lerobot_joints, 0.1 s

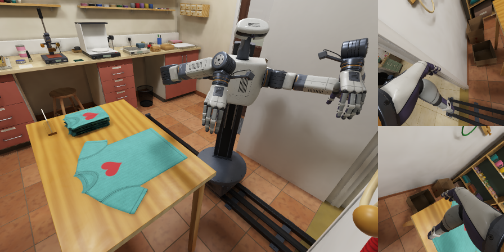R joints 97 22 -72 86 -118 93 -122, 633 -56 255, 0 0 -100, 100 0 0, 96, tips 15 -12 123, 21 106 124, 4 106 125, -13 107 122, -28 104 102. L joints 101 71 -59 107 84 -98 33, 488 370 326, 0 0 -100, -100 0 0, 96, tips 15 12 123, 21 -106 124, 4 -106 125, -13 -107 122, -28 -104 102. Torso joints 584. Base. Camera 1241 -23 625, -81 -19 -55, -26 96 5
{"right_j1.pos": 97.4, "right_j2.pos": 22.0, "right_j3.pos": -71.9, "right_j4.pos": 85.7, "right_j5.pos": -117.6, "right_j6.pos": 93.4, "right_j7.pos": -121.5, "right_grip.pos": 100, "right_thumb_x.pos": 15.0, "right_thumb_y.pos": -12.0, "right_thumb_z.pos": 123.1, "right_index_x.pos": 21.1, "right_index_y.pos": 105.6, "right_index_z.pos": 124.2, "right_middle_x.pos": 4.0, "right_middle_y.pos": 106.3, "right_middle_z.pos": 125.3, "right_ring_x.pos": -12.5, "right_ring_y.pos": 106.7, "right_ring_z.pos": 121.6, "right_little_x.pos": -28.1, "right_little_y.pos": 104.4, "right_little_z.pos": 102.2, "left_j1.pos": 101.3, "left_j2.pos": 71.5, "left_j3.pos": -59.2, "left_j4.pos": 107.3, "left_j5.pos": 84.3, "left_j6.pos": -98.3, "left_j7.pos": 33.3, "left_grip.pos": 100, "left_thumb_x.pos": 15.1, "left_thumb_y.pos": 12.0, "left_thumb_z.pos": 123.1, "left_index_x.pos": 21.1, "left_index_y.pos": -105.7, "left_index_z.pos": 124.2, "left_middle_x.pos": 4.0, "left_middle_y.pos": -106.2, "left_middle_z.pos": 125.3, "left_ring_x.pos": -12.5, "left_ring_y.pos": -106.9, "left_ring_z.pos": 121.5, "left_little_x.pos": -28.1, "left_little_y.pos": -104.4, "left_little_z.pos": 102.2, "t1.pos": 584.2, "forward.pos": 0.0, "left.pos": 0.0, "turn_left.pos": 0.0}

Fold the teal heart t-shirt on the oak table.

{"right_j1.pos": 97.6, "right_j2.pos": 21.9, "right_j3.pos": -71.9, "right_j4.pos": 85.5, "right_j5.pos": -117.5, "right_j6.pos": 93.5, "right_j7.pos": -121.7, "right_grip.pos": 100, "right_thumb_x.pos": 14.9, "right_thumb_y.pos": -12.0, "right_thumb_z.pos": 123.1, "right_index_x.pos": 21.1, "right_index_y.pos": 105.6, "right_index_z.pos": 124.2, "right_middle_x.pos": 3.9, "right_middle_y.pos": 106.3, "right_middle_z.pos": 125.3, "right_ring_x.pos": -12.6, "right_ring_y.pos": 106.7, "right_ring_z.pos": 121.6, "right_little_x.pos": -28.1, "right_little_y.pos": 104.4, "right_little_z.pos": 102.2, "left_j1.pos": 101.5, "left_j2.pos": 71.3, "left_j3.pos": -59.1, "left_j4.pos": 107.0, "left_j5.pos": 84.3, "left_j6.pos": -98.6, "left_j7.pos": 33.2, "left_grip.pos": 100, "left_thumb_x.pos": 15.1, "left_thumb_y.pos": 12.0, "left_thumb_z.pos": 123.1, "left_index_x.pos": 21.1, "left_index_y.pos": -105.7, "left_index_z.pos": 124.2, "left_middle_x.pos": 4.0, "left_middle_y.pos": -106.2, "left_middle_z.pos": 125.3, "left_ring_x.pos": -12.5, "left_ring_y.pos": -106.9, "left_ring_z.pos": 121.5, "left_little_x.pos": -28.1, "left_little_y.pos": -104.4, "left_little_z.pos": 102.2, "t1.pos": 577.4, "forward.pos": 0.0, "left.pos": 0.0, "turn_left.pos": 0.0}
